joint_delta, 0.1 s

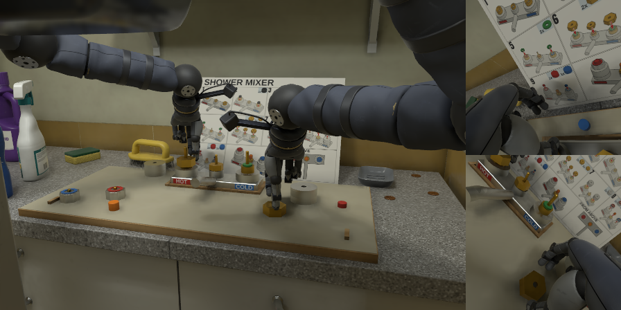R joints 14 39 -48 108 11 -59 45, 460 -163 54, 0 1 -100, 98 19 0, 54, tips 15 12 124, 24 81 126, 7 82 125, -10 40 66, -21 39 59. L joints 57 11 -81 61 22 -68 84, 654 74 82, 0 0 -100, -93 -36 0, 47, tips 18 -22 123, 24 -83 125, 6 -83 125, -10 -40 66, -21 -39 60. Torso joints 907. Camera -263 -254 335, 94 23 -26, 23 -97 -1

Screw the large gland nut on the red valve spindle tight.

R501499500504499495500501t500499500i500500500m500500500r500500500l499500500 L479544490603481452541512t500513501i500500500m500500500r500500499l500500500 T499
